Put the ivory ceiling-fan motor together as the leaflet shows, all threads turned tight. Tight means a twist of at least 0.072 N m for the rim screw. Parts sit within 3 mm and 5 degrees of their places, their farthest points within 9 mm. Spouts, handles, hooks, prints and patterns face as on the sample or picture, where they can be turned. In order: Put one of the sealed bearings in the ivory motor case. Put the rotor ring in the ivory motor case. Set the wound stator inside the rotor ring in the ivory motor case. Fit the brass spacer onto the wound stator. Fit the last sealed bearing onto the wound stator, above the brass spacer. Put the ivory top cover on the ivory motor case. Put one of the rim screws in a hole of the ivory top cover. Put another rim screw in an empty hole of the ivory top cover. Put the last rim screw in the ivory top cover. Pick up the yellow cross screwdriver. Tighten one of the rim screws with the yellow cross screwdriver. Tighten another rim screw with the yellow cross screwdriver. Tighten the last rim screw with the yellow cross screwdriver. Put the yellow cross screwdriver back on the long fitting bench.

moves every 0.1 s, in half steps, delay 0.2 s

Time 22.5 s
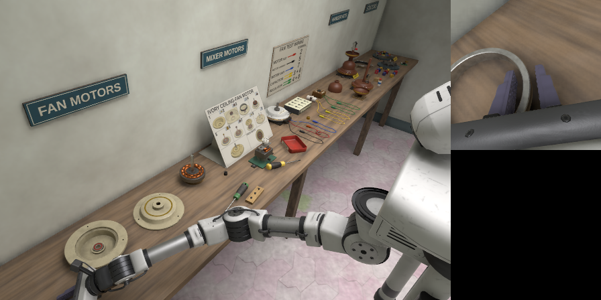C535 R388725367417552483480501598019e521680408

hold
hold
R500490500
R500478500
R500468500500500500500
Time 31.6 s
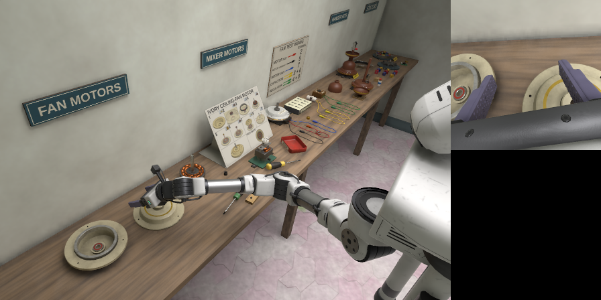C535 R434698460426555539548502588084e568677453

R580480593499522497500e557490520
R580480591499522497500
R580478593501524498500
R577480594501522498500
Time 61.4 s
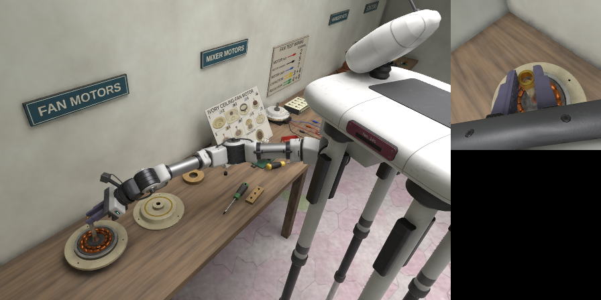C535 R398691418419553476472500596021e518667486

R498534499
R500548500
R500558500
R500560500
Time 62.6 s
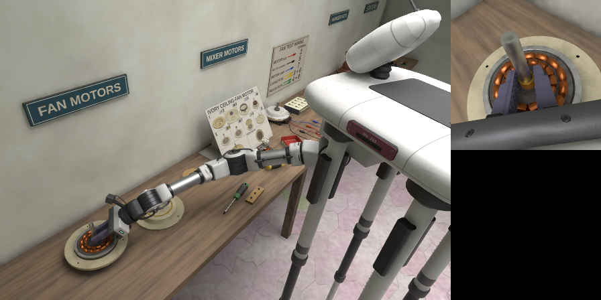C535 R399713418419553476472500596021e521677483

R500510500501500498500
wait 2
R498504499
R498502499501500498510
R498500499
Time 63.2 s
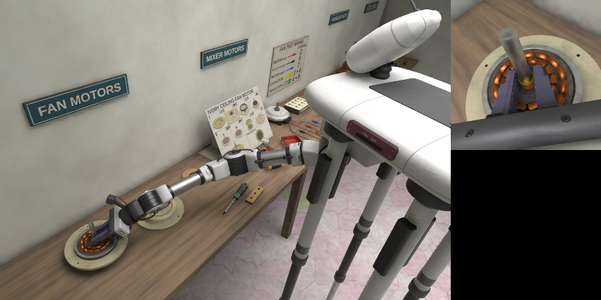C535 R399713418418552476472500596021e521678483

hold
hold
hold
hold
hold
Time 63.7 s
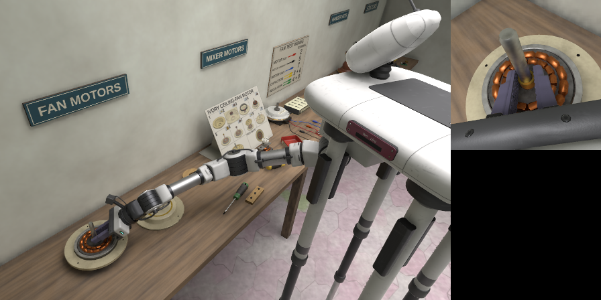C535 R399713418419553476472500596023e521678483

hold
R502496501
R508484502
R515470505
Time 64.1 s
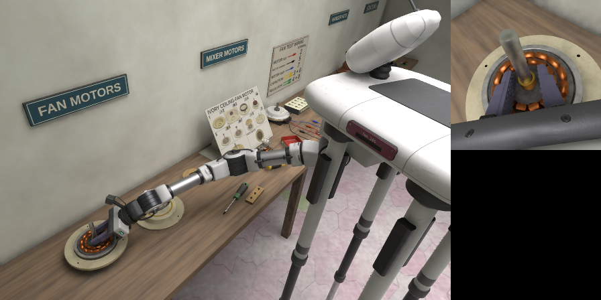C535 R398713418419553476472500596031e521677483

R532460510
R548458515
R548466515
R538476512
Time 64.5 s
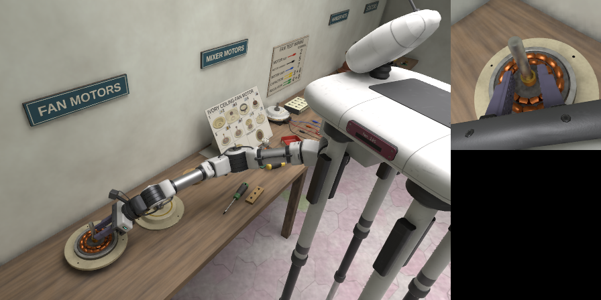C535 R404706419419553476472500596031e523677490

R521488507
hold
hold
hold
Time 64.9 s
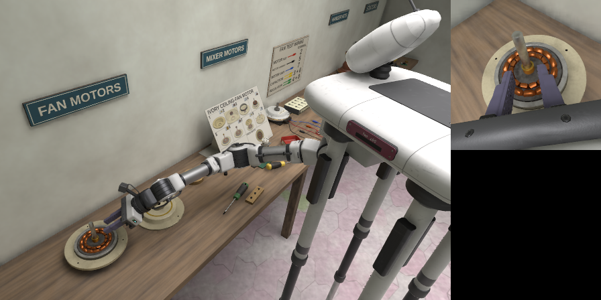C535 R410702421419553476472500596031e524678495

R501500498e496486505
Re493466510
Re489452513
Re490450512
R499502502
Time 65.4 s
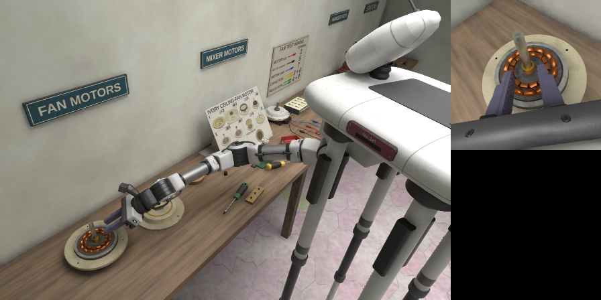C535 R410702421419553476472500596031e523673497

Re497484503
hold
hold
hold
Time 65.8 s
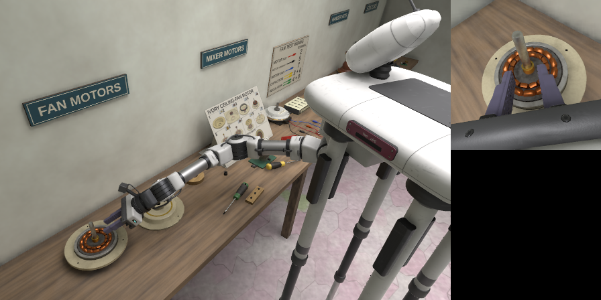C535 R409702421419553476472500596031e522668498

R514498515500502500519
R531496533500506500500
R553494559501510498500
R565492573501510498500e542506580
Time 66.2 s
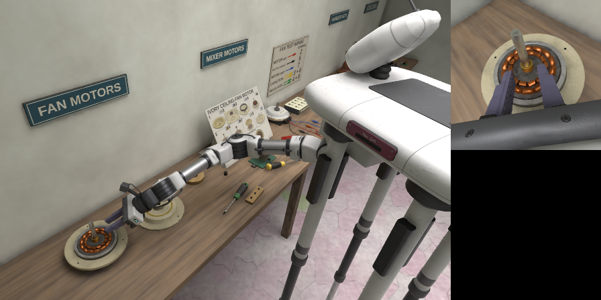C535 R412702424418553478474500596031e524669501

R574490584501512496500e550504587
R578490590501512496500e556504587
R580490591499514496500e562506583
R580490591499514496500e567504580
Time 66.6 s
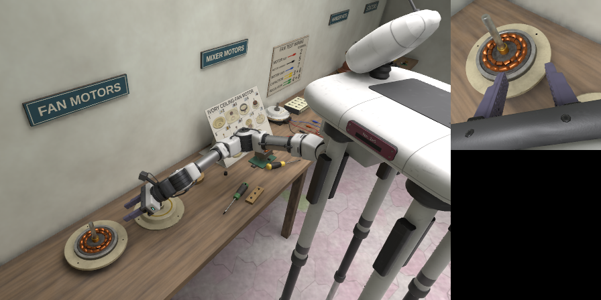C535 R427700440418554484481500598050e533671518

R580490591501512496500e569500574
R580492591501512496500e574500572
R580490593501514496500e577498567
R580490593499514496500e581496562
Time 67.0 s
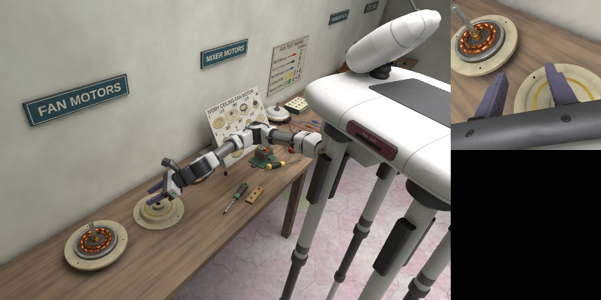C535 R443698458418556492490500600050e547671533

R580492593500512494500
R577492594500512494500
R577492596500514494500
R577494596500514494500e599484546
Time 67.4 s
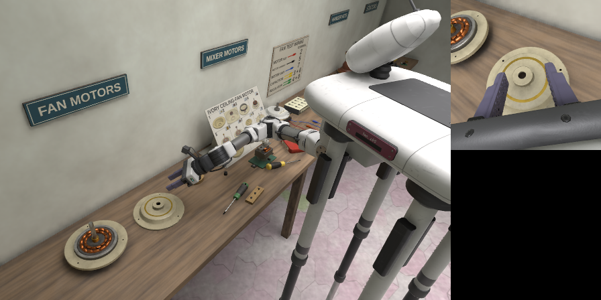C535 R459696476419559499499500600050e565671545

R577494596501512492500
R577492596501512492500
R577492596500514494500
R577492594500514494500
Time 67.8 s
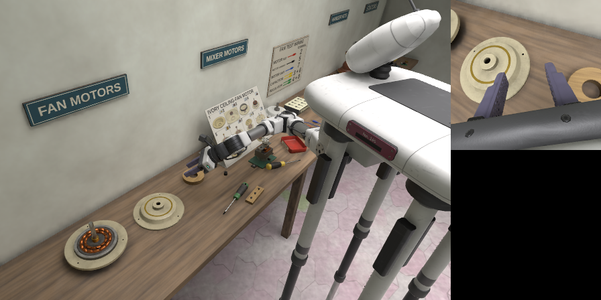C535 R475694495422562506508500600050e586668553

R577492594500514494500e613478513
R578490592500514494500e615472507
R578490590499514496500e616476497
R580488591499514496500e617480487
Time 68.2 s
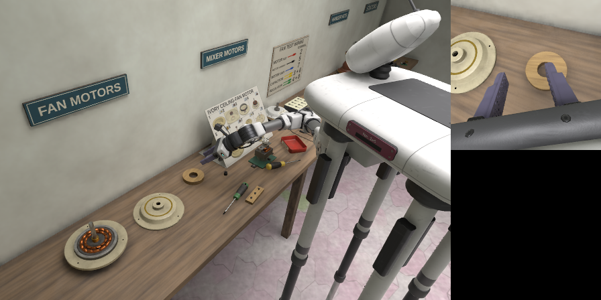C535 R491693514425565513518500598050e609664556

R581488589499516496500e617482481
R583486587499516496500e614478473
R585486584499516497500e614482465
R587486582499516497500e610482457
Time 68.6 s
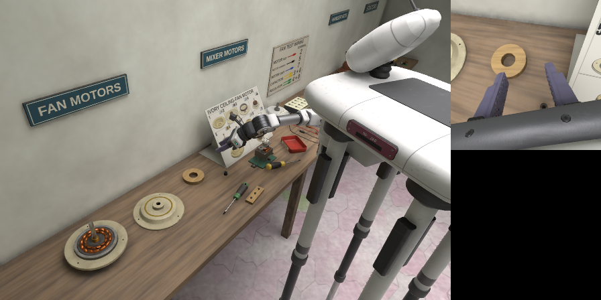C535 R507690532429567520528500596050e633660552

R590486581500518500500e609484449
R590488579500518500500
R593490578500520500500
R593492576500520500500
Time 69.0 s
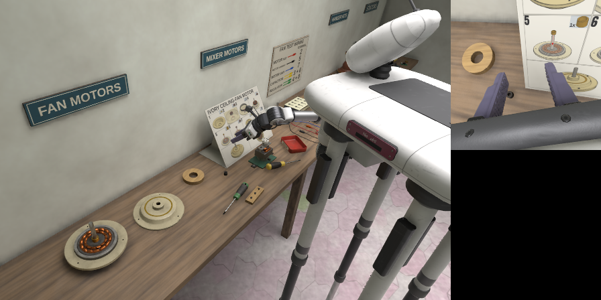C535 R525687548432567529539500592050e655657542

R596496575502522501500
R598500573501522503500
R599504571501524503500e570502424
R601508570503526503500
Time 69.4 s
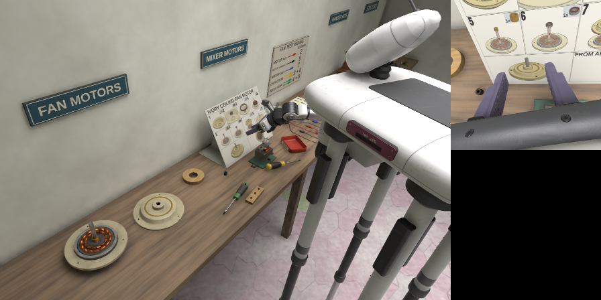C535 R545686563436567539552500585050e671658528

R603510566503526503500
R603514564503526503500
R604518563503528503500
R604520563503528503500
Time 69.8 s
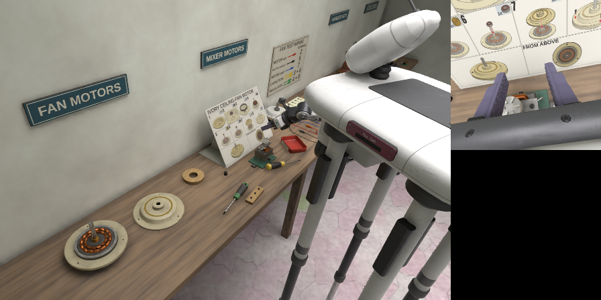C535 R566688576442564551566500575050e683660512

R605522561503528503500e527518435
R606522561503528503500e521516442
R605524561503528503500e516520449
R605524561504528501500e511522457
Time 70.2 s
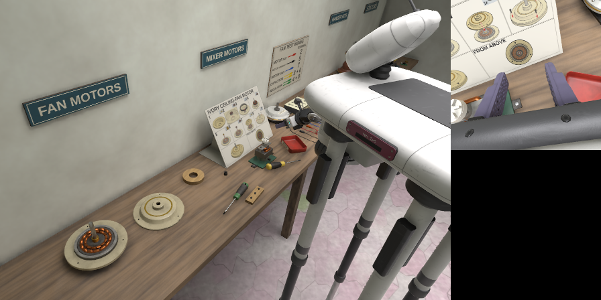C535 R587692589452562562580501561050e688664499

R604524563504526501500e507522464
R604524563504526501500e505516472
R604526563504524501500
R602528562502524501500
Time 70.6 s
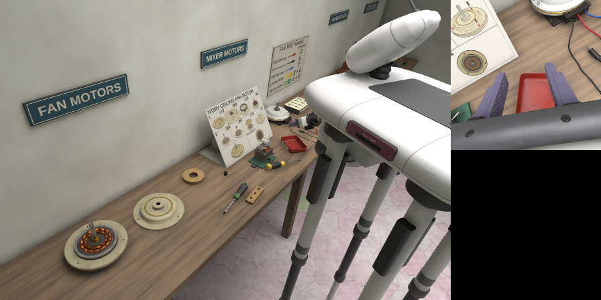C535 R609697601463559572589501545050e690668491

R601532564502524501500
R599536563502524501500
R598542561502524501500e492522506
R597546558503522499500
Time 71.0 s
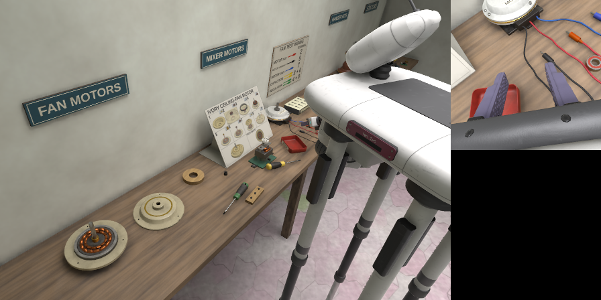C535 R629703613475558577595501530050e689672490

R592550554501522498500
R583550550500520500500
R561542538500516500500
R542530526502510501500
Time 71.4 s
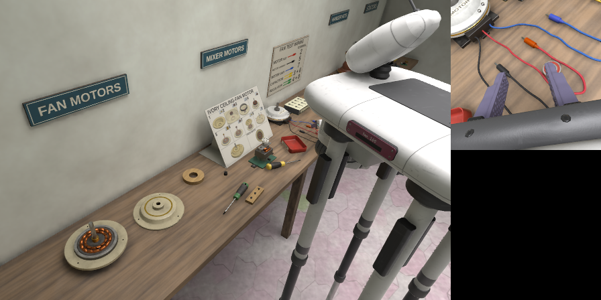C535 R648713624487558580599501515050e687677493

R521514513
R507504504501502498500
R500500500
R498500499
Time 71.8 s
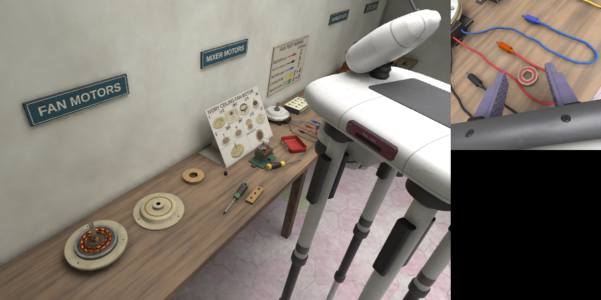C535 R654717628491557581599501511050e685679494

hold
R499506504
R496518513
R493528521e490508520
R493532523e489508522
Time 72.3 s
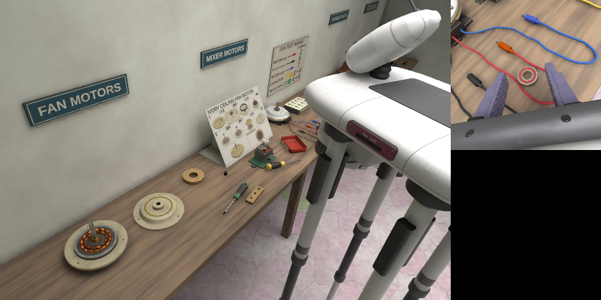C535 R654718628491557581599500511050e685680495

R496528518
R498526512
R500518506
hold
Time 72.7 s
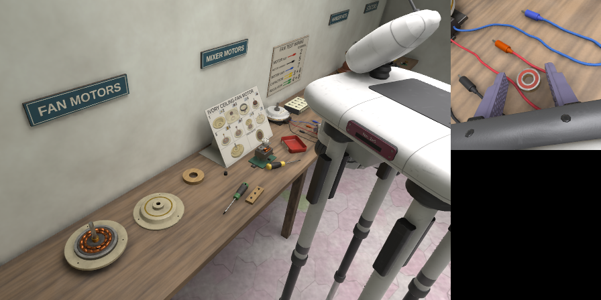C535 R652724632491557581599500511050e683682499

hold
R500500500
R500500500500500500460
R500500500500500500460
R500500500500500500460
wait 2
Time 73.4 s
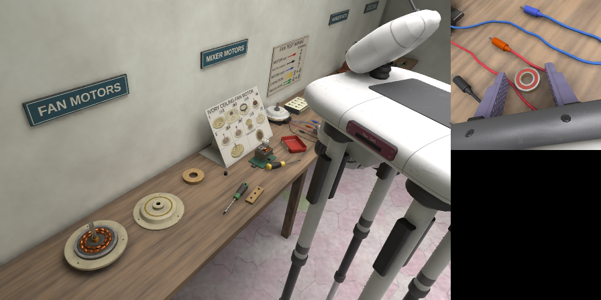C535 R652726633491557581599500511050e682683499

R500500500500500500464
hold
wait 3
R495482496
R486462491500498500500
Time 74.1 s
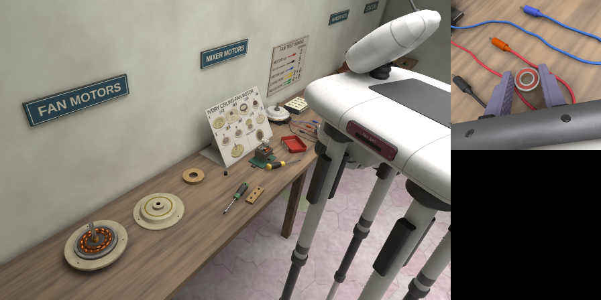C535 R652726633491557581599500511034e682683499

R465442478500494500500
R444434465500488500500
R425434453500484500500e518470483
R413442445499482502500e516472484
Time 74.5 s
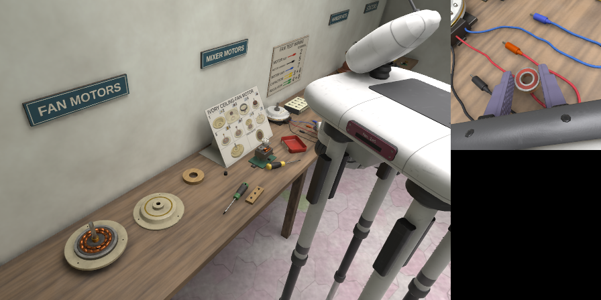C535 R646716629488557581599500515034e684679497

R406454441497482501500e512478487
R404460438498482499500e509482490
R402464437498480499500
R400466439498478499500
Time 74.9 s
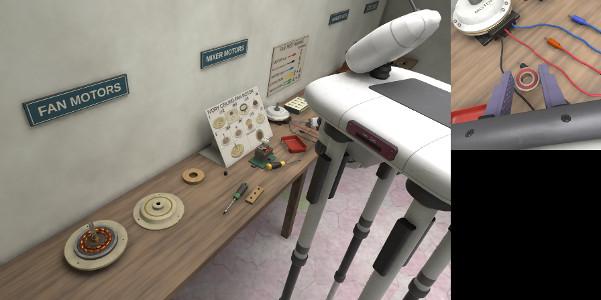C535 R628706618478558578596500526034e687675494

R400470439498478499500
R398470438496478499500e498484518
R398470438496478499500e498478525
R400470439496478499500e493474534
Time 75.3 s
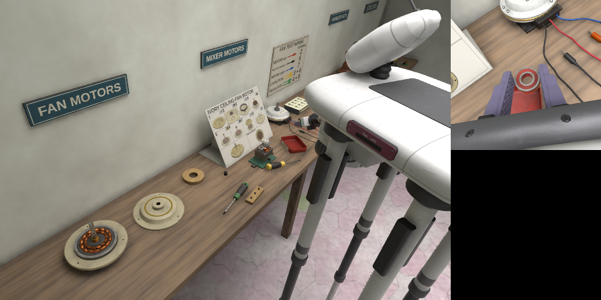C535 R607699605468559574592500540034e687673496

R399472441496478499500
R399472441494478498500
R397472440495476496500
R397472440495476496500
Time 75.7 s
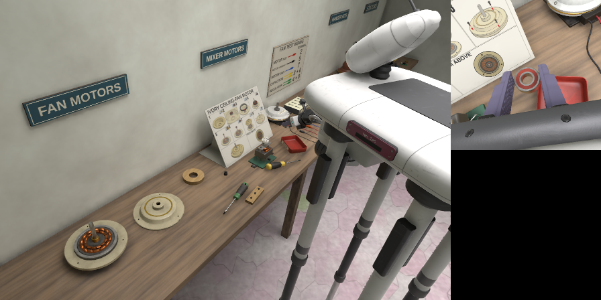C535 R587693593458562566584500554034e685668503

R399474441495476496500e468466567
R400474439495478496500
R401476437495478496500
R399478434495478496500
